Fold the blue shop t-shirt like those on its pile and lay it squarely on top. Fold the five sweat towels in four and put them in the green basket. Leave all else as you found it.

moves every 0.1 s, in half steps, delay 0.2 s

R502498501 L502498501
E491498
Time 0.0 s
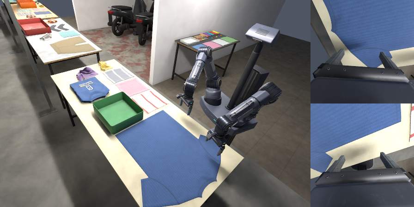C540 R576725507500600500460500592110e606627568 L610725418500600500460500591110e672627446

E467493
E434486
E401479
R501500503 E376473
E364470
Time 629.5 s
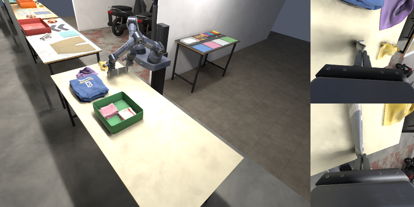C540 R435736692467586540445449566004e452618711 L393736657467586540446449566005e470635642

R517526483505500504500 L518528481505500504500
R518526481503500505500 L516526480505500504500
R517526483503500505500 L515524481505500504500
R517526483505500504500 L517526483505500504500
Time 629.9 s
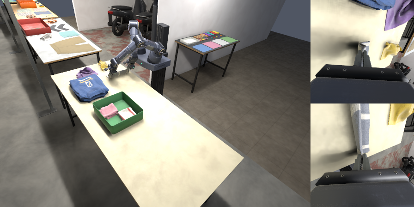C540 R438742689465584542447445564004e455625704 L396742653466584542447445565005e473639636

R517528483505500504500 L517526483505498507500
R518526481505500504500 L515524481505498507500
R518524481505500504500 L518524481506500505500
R517522483503500503500 L517520483
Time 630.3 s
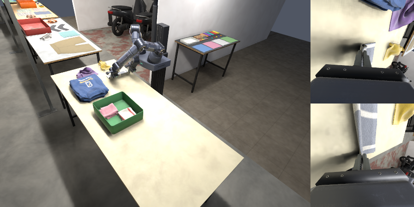C540 R442748684462581545449441562004e460633699 L400748648462581545449441562005e477645630

R514518486 L515518484
R510512490502500501500 L512512489
R508506494 L508508494
R504502498
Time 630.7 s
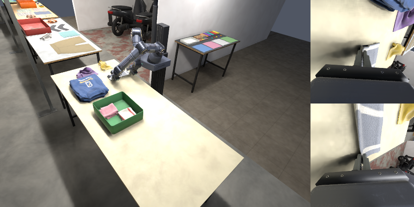C540 R446753680461579547450439561004e463640695 L403753644461579547450439561005e480650626

hold
hold
L499498502502500501500
hold
L502498501
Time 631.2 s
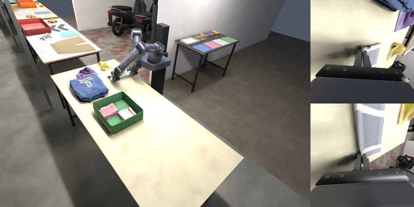C540 R446753679461579548450438561004e463642695 L404753644461579547450439561005e480651625

R497498503
hold
hold
hold
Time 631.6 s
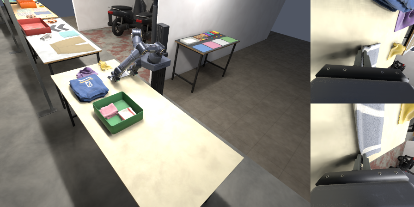C540 R446753679461579548450438561004e463642695 L404753644461579548450438561005e481651625

R499496504500500500510 L499496504500500500510
R498494506500500500516 L496494507500500500516
R496494507 L495494509
R496494507500500500513 L496494507500500500520
R496496507 L498494506
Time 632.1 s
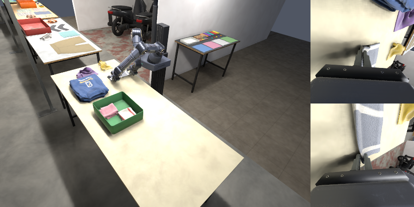C540 R446753680461579548450438561018e463641695 L403753644461579548450438561010e481651625

R498496506 L498494506
hold
hold
hold
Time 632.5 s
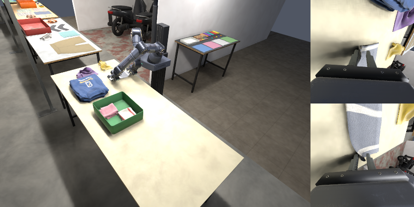C540 R445752680461579548450438561024e462640695 L403752645461579548450438561025e480650626

hold
hold
L499500504
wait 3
R504496498 L505496497
R509492492 L510492490
R515486484 L515484484
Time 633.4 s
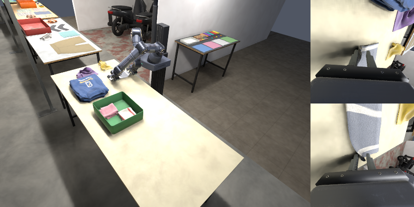C540 R445752680461579548450438561024e463640695 L402752645461579548450438561025e480650626

R519478480498500499503 L518476481498500499503
R514470486491500492500 L514468486491500492500
R508464494482500488505 L506464492481500485505
R503458500477500484500 L500458500478500482500
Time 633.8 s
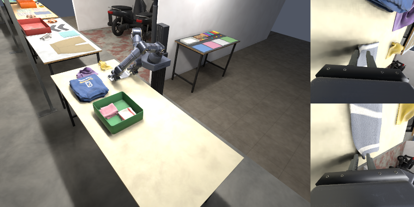C540 R448749677461579547450439561024e464640696 L405749642461579548450439561025e483648625

R502458501478500482500 L502458501478500482500
R499458502480500484500 L502456501480500484500
R499460504483500486503 L499458504482500488503
R498468506488500490500 L499468504486500491500
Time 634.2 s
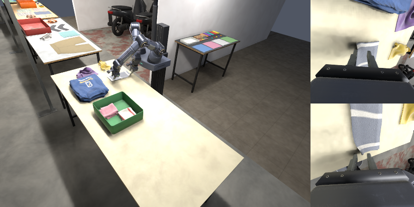C540 R449741676470589536444454568029e458628703 L406741640471589536443454568030e478636635

R499480504492500494500 L499480504492500494500
R500490503 L500490503497500495500
R500496503498500499500
hold
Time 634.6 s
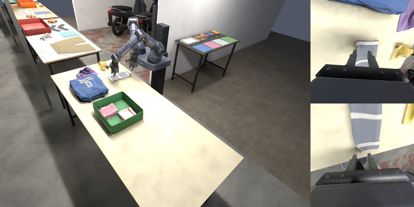C540 R449735676477594527441465572032e453619710 L406735641477593527441464572033e476628643

hold
R499496504498496499500 L503498500499504502500
R494494508498492496503 L507494498497508500503
R487490515495486493500 L514490493496516499500
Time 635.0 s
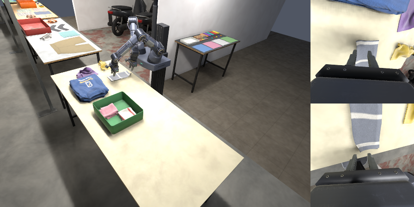C540 R449734676478594526440466573032e453619710 L406734641479594526440466572033e475628643

R482488522490482490505 L519486490494522498505
R478484526490476487500 L524482486493526496500
R474484528490472484500 L528482484493530496503
R474486525490472484500 L529486487493532496500
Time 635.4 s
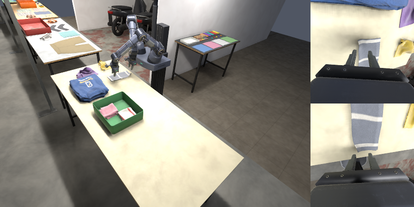C540 R447733678480595522434470569037e449615715 L408733639481595526446468578036e477627643

R473486524487472484505 L526486490493532496500
R474488525487472484500 L522488495493530496500
R475490524489472486500 L520492498493532496504
R475494521490472487500 L517496504491532498500
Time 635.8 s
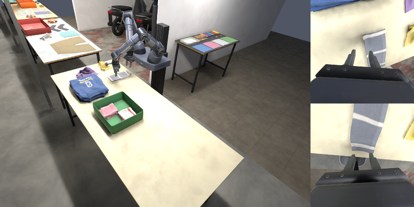C540 R440730684489599510417486553042e438609725 L414730636490597524467474591041e479625643

R474498520490470487503 L515498507493532502500
R475500518490468490500 L512500510495532506500
R476500517491468495500 L511500509496530507500
R475500515491466498500 L511500512495530509500
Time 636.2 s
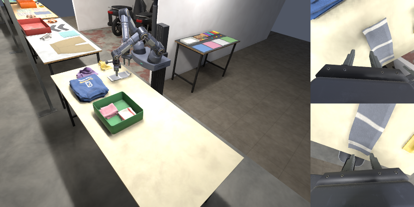C540 R435729688499600500406499535045e426607734 L418729636496598520489479597045e480624643

R472502516492466501500 L513502516495532509504
R470504514492466501500 L512504517495532509500
R470504514491466498504 L513504516496532507505
R469504513491466498500 L515506517496532507500
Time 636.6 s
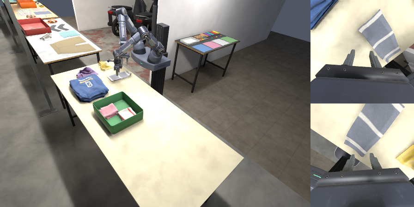C540 R429729691502600494401503511045e419608741 L420729638494598518513483598045e483622642

R468506510493468499505 L513506519495532509503
R470508509492466501500 L513506519497530510500
R470508509490466500500 L512506517497530510500
R472508508491466498500 L512508517496532507500
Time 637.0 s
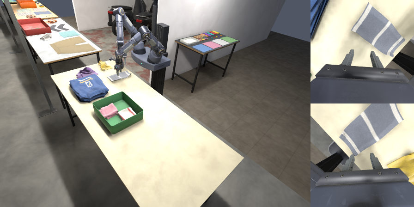C540 R422730693505599489401504485050e412610747 L423731642492598517537487592051e485621642

R473508504491466498500 L512508520496532507500
R476508501491468498500 L509508520495530509500
R479508501493468499504 L510508519495530509503
R481510498493466499500e461532522 L509508518496532507500
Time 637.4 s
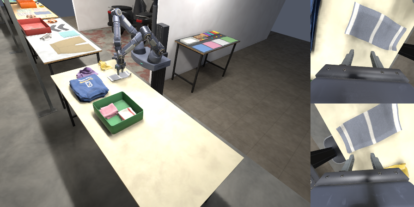C540 R416732695510598484408503461050e404614753 L425732645490598516558492581051e488621640

R484514492490468500506e458538520 L508510519498530509505
R486526476487480494500e455548507 L505524532498518506500
R487538459483490489507 L502538548
R492548447485496487500 L496548556500502500500
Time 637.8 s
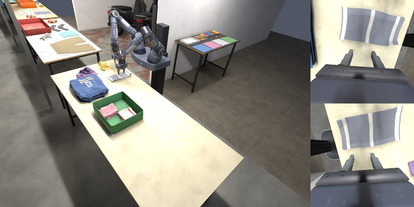C540 R411735694515597481420501440050e396621758 L426735649487598516575499566056e489622639

R500550446486500489500 L491548552
R508538455488500493500 L491538539
R510524469493500496500 L493526528500500500503
R505510484 L497512516
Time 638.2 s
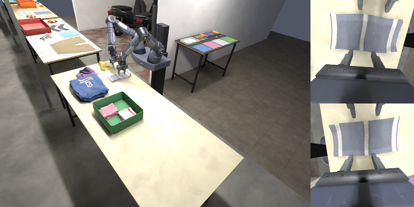C540 R410744683524593472423501436057e386634755 L425744659487598516577500564056e480625642

hold
hold
hold
hold
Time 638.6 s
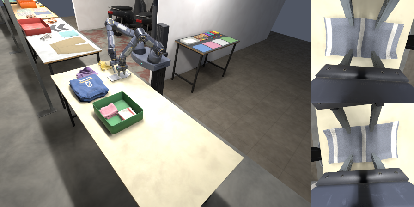C540 R411748679526592469423500436057e385639752 L424748663487598516577500564056e476627644

R503500500
hold
hold
R502498501
hold
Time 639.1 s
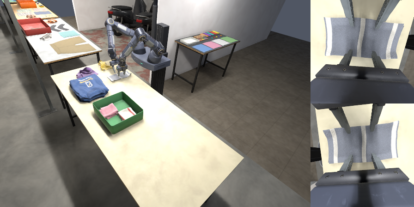C540 R411748679526592469423500436057e385639751 L424748663487598516577500564059e476627643

hold
L503500500
R503498500
hold
L503498500
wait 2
R502504501 L502504501
R502508501 L500508500
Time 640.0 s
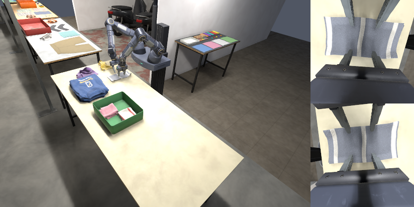C540 R411748679526592469423500436057e385639751 L424748663487598516577500564059e477627643

R503510500 L500512500
R503512500 L500514500
R503514500 L500516503
R502516501 L500516503
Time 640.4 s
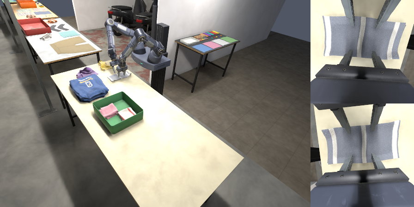C540 R411750679526591469423500436057e384640751 L424750663487598516577500564059e476628643

R502516501 L499516502
R503516500 L500516500
R503514500 L502516501
R504514501 L502514501499500502497
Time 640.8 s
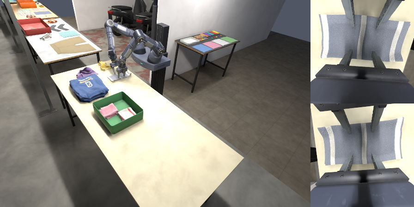C540 R411753679526592469423500436057e384642749 L423753663487598516577500564059e473630643

R503512503 L502512501
R502510501 L502510501
L502510501501500498490
hold
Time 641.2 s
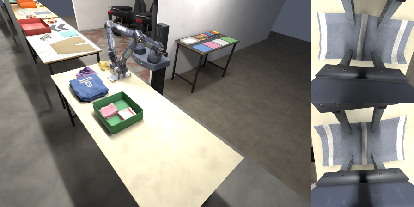C540 R411756678526591469423500436057e384643747 L423756663486598516577501564056e472632643

L502508501500500500509
L502508501500500500500
hold
hold
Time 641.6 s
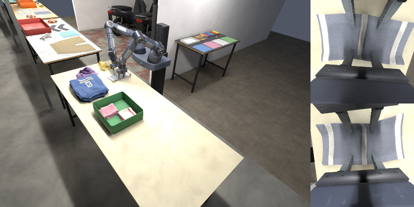C540 R411756678526591469423500436057e383644747 L423756663486598516577500564049e471633643

hold
hold
R502506501500500500496 L504508501500500500497
hold
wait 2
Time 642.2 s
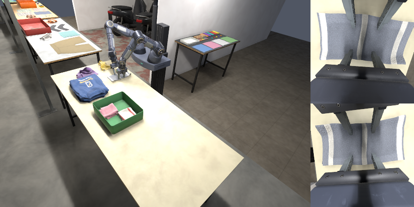C540 R411756678526591469423500436057e383644748 L423756663486598516577501564057e471633643

hold
hold
R502508501500500500496 L504508501501500498496
hold
R503506503500500500496 L503508503500500500495
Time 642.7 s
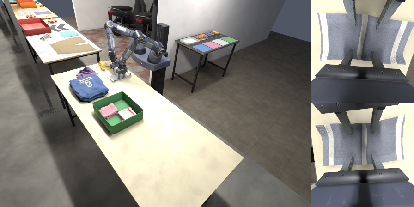C540 R411756678526591469423500436050e383644748 L423756663486598516577501564051e471633643

hold
R502508501500502500495 L504508501500502500496
hold
R502506501502500501496 L504508501501500498495
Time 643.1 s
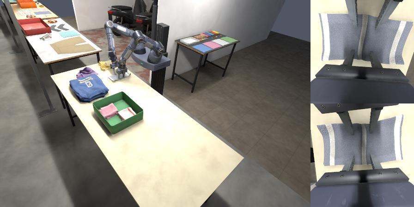C540 R411756678526591468423500436043e383644748 L423756663486598516577501564044e471633643

hold
R503508503500500500495 L504508501498500499496
R503508503500500500500
R502506504500500500496 L504508501500500500495
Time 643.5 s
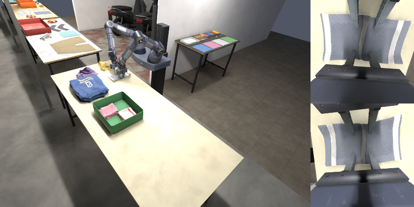C540 R411756678526591468423500436036e383644748 L423756663486598516577500564036e472633642

hold
R502508501502500501495 L504508501501500498496
hold
R502506501502500501495 L504508501500500500494
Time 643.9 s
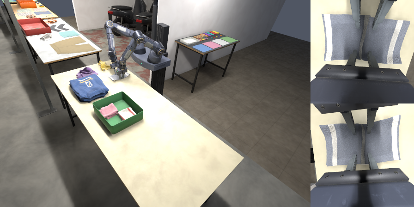C540 R411756678526591468423500436029e383644748 L423756663486598516577501564030e471633643

hold
R500508503500500500495 L504508501500500497495
hold
R502508504501500498495 L504508501500500500493
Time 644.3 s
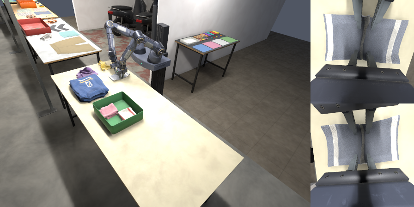C540 R411756678526591468423500436022e384644747 L423756663486598516577501564023e472633643

hold
R502508504502500501494 L504508501501500498493
hold
R500508503502500501494 L503508500498500499494
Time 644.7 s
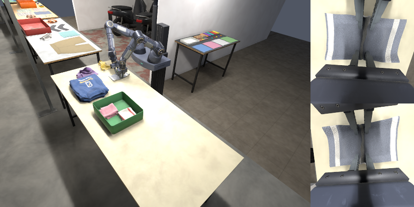C540 R411756678526591468423500436016e383644748 L423756663486598516577501564016e471632643

hold
R502508504501500498494 L504508501500500500495
hold
L506508499501500498494
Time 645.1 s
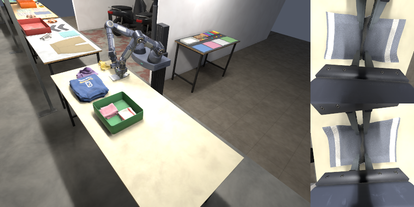C540 R411756678526591468423499436010e383644748 L423756663486598515577501564011e471632643

R502508504502500501500
hold
hold
hold
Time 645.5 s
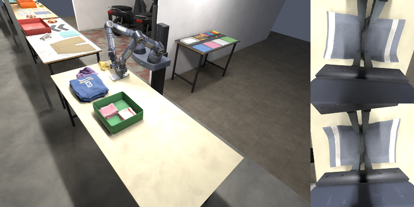C540 R411756678526591468423499436010e383644748 L423756663486598516577500564009e472633643

L506508499498502499504
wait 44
R502508504503500500495 L506508499501500498490
hold
hold
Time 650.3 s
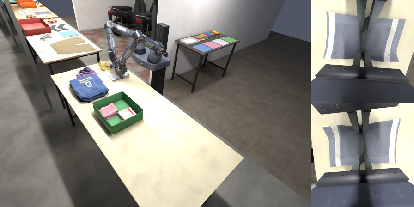C540 R411756678526591468423499436010e383644748 L423756663486598516577501563010e471633643

R502508504502500501495
R502508504502500501495
hold
hold
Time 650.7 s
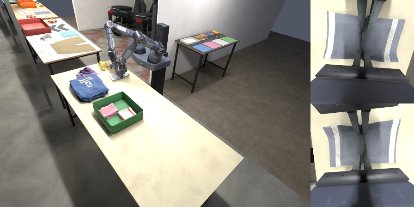C540 R411756678526591468423500436008e383644748 L423756663486598516577500563009e472633642

hold
R502502504 L506502499
R502494504 L506496499
R503482503 L506482499
R503466503 L503466500
R502454504500500500500 L503454500
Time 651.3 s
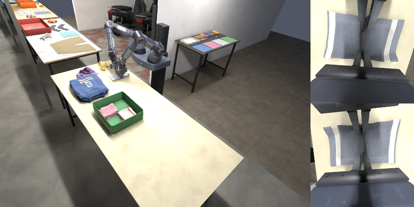C540 R411755678526591469423500436008e383644748 L423756663487598517577500563008e472632642

R500448503 L503448503
R502448501 L502446501
R502448501 L503448500
R502448501 L503448500
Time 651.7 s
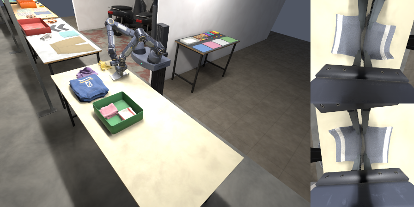C540 R411747679526591469423500436008e385638752 L423747663487598517577500564008e477627643

R502448501 L503448500
R499448502 L502448501
R499448502 L502448501
R502448501 L502448501
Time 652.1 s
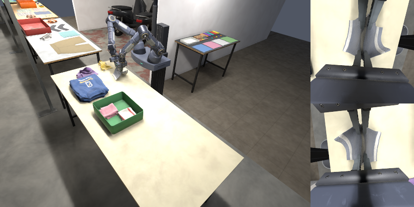C540 R411735678526591469423500436008e388631756 L423736663487598517577500563007e483620645

R502446501 L503446500
R502446501 L503446500
R500448500 L502448501
R500450500 L502448501
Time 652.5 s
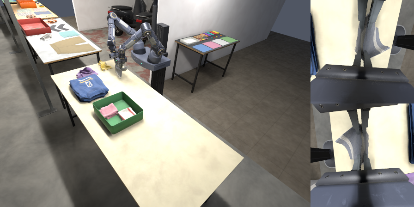C540 R411724679526591469423500436008e391626761 L423725663487598517577500563008e489615646

R502448501 L502446501
R503446503 L503446500
R502448501 L503450500
R499452502 L502452501
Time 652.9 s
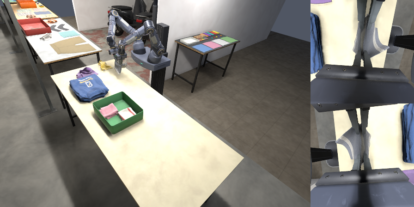C540 R411715678526591469423500436008e394621765 L423715663487598517577500564007e495611649

R500460503 L502458501
R502472501 L502470501
R502482501 L503482500
R500490500 L503492500
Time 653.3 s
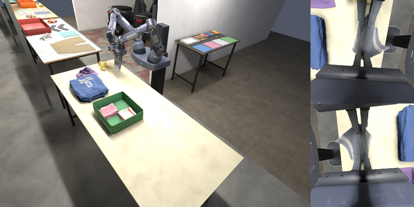C540 R411703679526591469423500436008e397617768 L423703663487598517577500563007e499608651

hold
hold
hold
hold
